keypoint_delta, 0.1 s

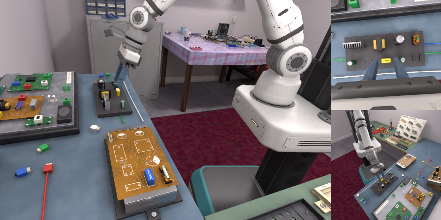R -146 287 674, -35 93 -14, -36 0 93, 38. Camera 358, 5 51 86, 100 -9 0

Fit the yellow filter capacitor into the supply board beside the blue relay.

R500501500501500500501500500
